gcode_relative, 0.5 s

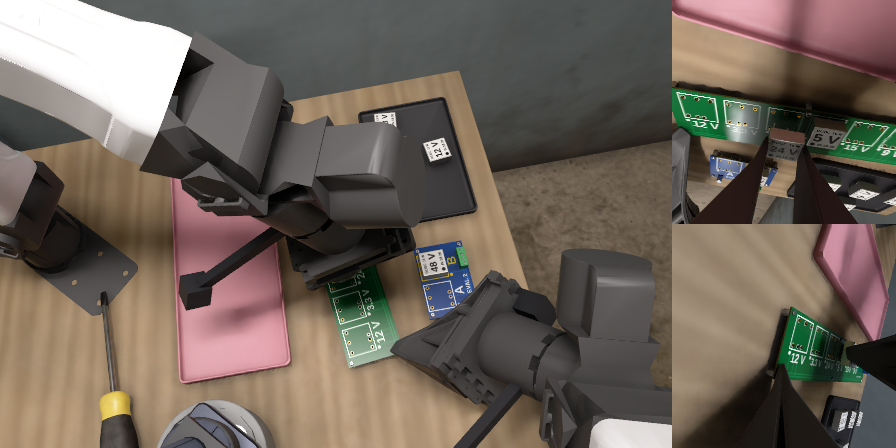R 176 -80 18, 4 78 -62, -3 63 78, 0. L 206 15 41, 29 -23 -93, 65 76 1, 24. Camera 76 -133 562, 29 30 -91, 58 -81 -9

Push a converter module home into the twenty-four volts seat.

T2 G91 G1 X-3.1 Y0.2 Z-3.3 A-0.1 B0.2 C1.6 S13.8
